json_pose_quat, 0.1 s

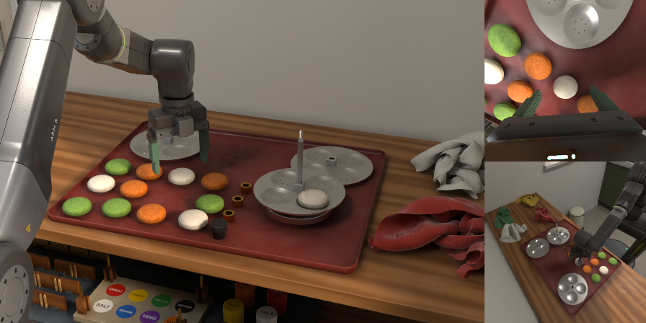R 113 645 53, 0 0 -100, 77 64 0, 96. Base. Camera 502 -521 702, -19 86 -47, 98 21 -1
{"arm": {"position": [0.113, 0.645, 0.053], "rotation": [0.001, -0.426, -0.905, 0.000], "gripper": 0.096}, "base": [0.000, 0.000, 0.000]}

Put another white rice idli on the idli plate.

{"arm": {"position": [0.113, 0.645, 0.046]}}
